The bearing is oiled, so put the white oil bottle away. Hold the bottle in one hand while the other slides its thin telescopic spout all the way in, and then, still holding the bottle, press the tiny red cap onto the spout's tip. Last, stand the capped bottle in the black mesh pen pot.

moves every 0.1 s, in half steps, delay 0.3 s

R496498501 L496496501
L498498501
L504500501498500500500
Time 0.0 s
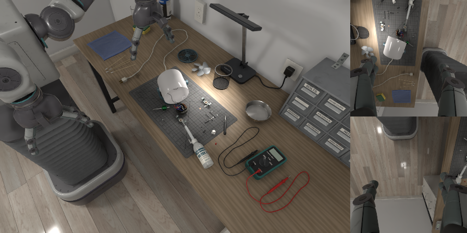C556 R422621321500600500579500561126t500425646i512574647m488574647e335576279 L478612398500600500421500439126t500575645i512426647m488426647e444571484

R498496500 L516504500496498501500e515518497
L530510497493498503500e526532494
L538520494491498502500e530542495
L549528493487496503500e532552493
L556534488487496503500e538560488
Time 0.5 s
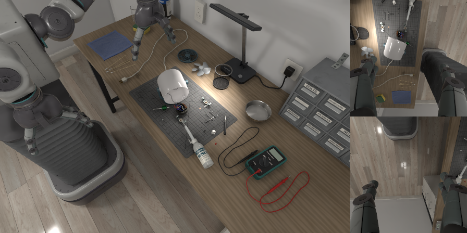C556 R421621321500600500579500561126t500425646i512574647m488574647e335575279 L481613398499600498421498438126t500575645i512426647m488426647e446574484

L562544481488498506500e546570478
L566556472488498506500e550576469
L564566463491498504500e551576458
L561574450493500504500e551574448
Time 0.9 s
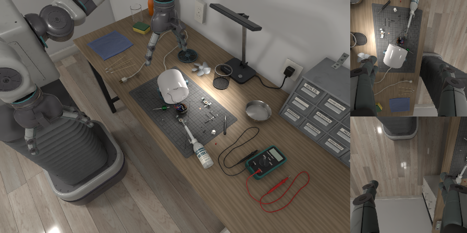C556 R422621321500600500579500561126t500425646i512574647m488574647e335575279 L493620396496599489423490437126t500575645i512426647m488426647e454587482

L555578441495504503500e551574438
L549582431498506501500e550572427
L538578425502506500500e543562420
L532574415504510499500e542550407
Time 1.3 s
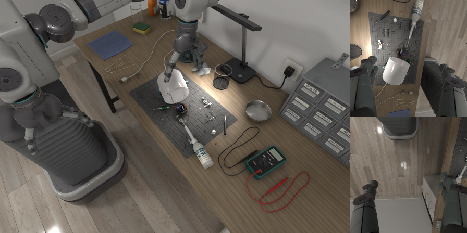C556 R422621321500600500579500561126t500425646i512574647m488574647e335575279 L508636386491598482424482438126t500575645i512426647m488426647e464603471

L524570413507512497500e534538405
L516562411508512494500e528532406
L510552414508512492500e524522407
L506542419511514490500e517512408
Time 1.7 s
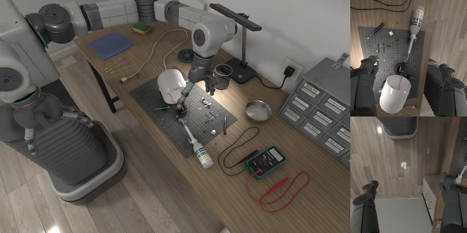C556 R422621321500600500579500561126t500425646i512574647m488574647e335575279 L517654369488598485420482443126t500575645i512426647m488426647e473614453

L504528429511512490500e511506416
L502520439509510490500e507502426
L499516451507510489500e504502439
L499508459506508491500e502496447
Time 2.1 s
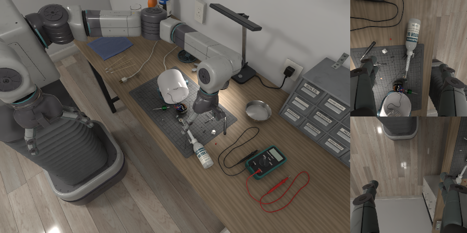C556 R422621320500600500579500561126t500425646i512574647m488574647e335575279 L519665350492599493414490450126t500575645i512426647m488426647e477616434

L500504473506506493500
L500500484
L497496493
L498496500500500498500
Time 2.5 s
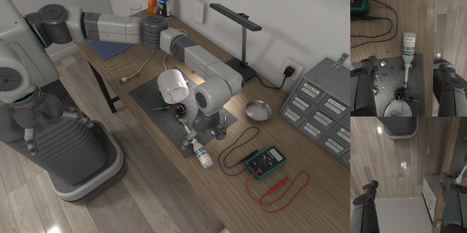C556 R422621321500600500579500561126t500425646i512574647m488574647e335575279 L520669340498600499411498455126t500575645i512426647m488426647e477616424

hold
L496496501
R496498499t500501500i500499500m500499500 L496496501t500498500i500502500m500502500
R498502491496492501500t500507500i500493500m500493500 L498512501t500495500i500505500m500505500
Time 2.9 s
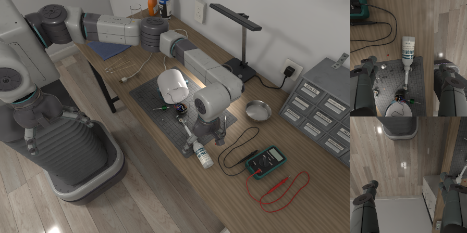C556 R422621321500600500579500561126t500425646i512574647m488574647e335575279 L521669339500600500410500456126t500575645i512426647m488426647e477616423

R499506479491482504500t500512500i500488500m500488500 L498532500t500495500i500505500m500505500
R501510467488476506500t500511500i500489500m500489500 L500550500t500496500i500505500m500505500
R501512459486470507500t500509499i500490499m500490499 L500562500t500496500i500504500m500504500
R502512457484466507500t500507500i500489500m500489500 L500566498i500504500m500504500
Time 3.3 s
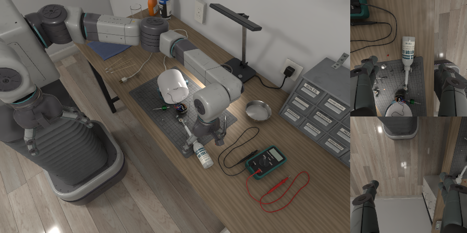C556 R422622319499600498576502565122t500430646i512569647m488569647e336576279 L521672339500600500410500456125t500571646i512430647m488430647e477617422

R502512457484466507500t500505500i500489500m500489500 L498566500t500497500i500504500m500504500
R500512457484468507500t500506500i500495500m500495500 L498554500t500497500i500504500m500504500
R500512457484466507500t500507500i500496500m500496500e503498503 L500540500t500497500i500504500m500504500
R502512457482466506500t500508500i500496500m500496500 L500520502t500497500i500504500m500504500
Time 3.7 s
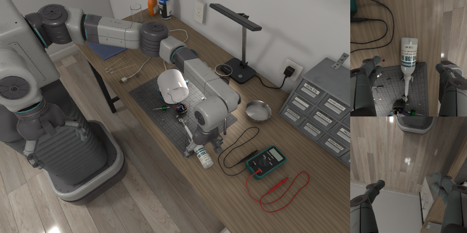C556 R423625310495599487559513580096t500442646i512554647m488554647e337577280 L521686338500600501410500456114t500567646i512435647m488435647e476622421

R504512458482466506500t500498500i500497500m500497500 Lt500497500i500504500m500504500
R507512461482466506500t500497500i500499500m500499500 L496496499t500497500i500504500m500504500
R509512461483466504500t500502500i500499500m500499500 L496496499t500497500i500504500m500504500
R512508464483466502500t500504500i500498500m500498500 Lt500497500i500504500m500504500
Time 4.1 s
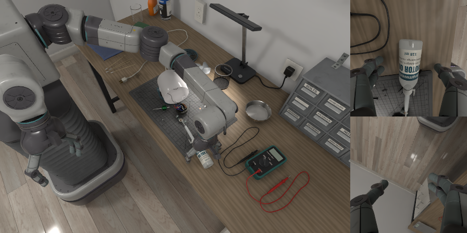C556 R424628300495596473536527589082t500449646i512548647m488548647e336577279 L522694339500600500410500456105t500563646i512440647m488440647e476624420

R516508467483466502500t500509500i500493500m500493500 Lt500497500i500504500m500504500
R519508470484466500500t500503500i500499500m500499500 Lt500497500i500504500m500504500
R525508471482466500500i500501500m500501500 Lt500496500i500504500m500504500
R527506473482466498500i500503500m500503500e502502500 Li500504500m500504500
